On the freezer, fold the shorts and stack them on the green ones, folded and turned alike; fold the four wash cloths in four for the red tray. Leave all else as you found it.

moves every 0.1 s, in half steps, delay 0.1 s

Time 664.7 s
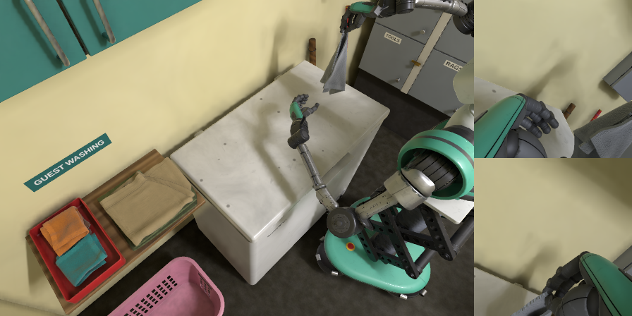C556 R595671507475596512444476580000t515547621i523556626m504554624r487550622l472552609e700658502 L567728475574519565566502424041t515481624i521425625m504425625r488424622l473423609e579736348

hold
hold
hold
hold
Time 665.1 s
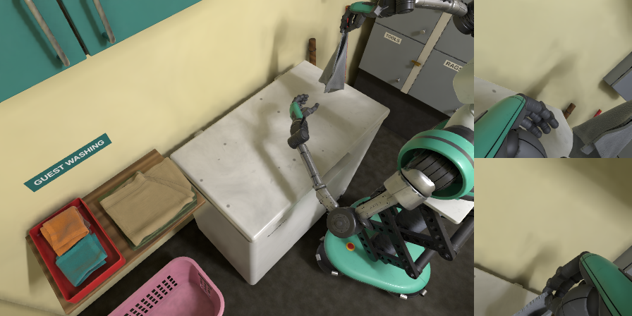C556 R596671507475596512444476580000t515547621i523556626m504554624r487550622l472552609e700658502 L567728475574519565566502424041t515481624i521425625m504425625r488424622l473423609e579736348

hold
hold
hold
hold
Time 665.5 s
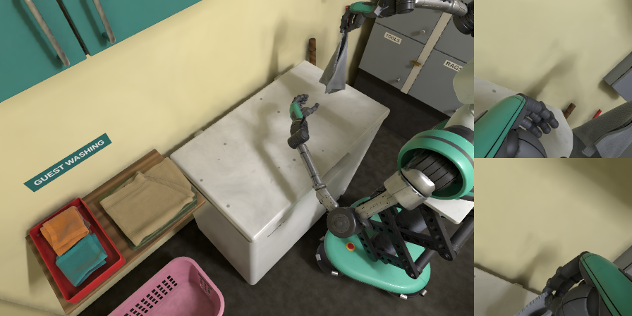C556 R595671507475596512444476580000t515547621i523556626m504554624r487550622l472552609e700658502 L567728475574519565566502424041t515481624i521425625m504425625r488424622l473423609e579736348

hold
hold
hold
hold
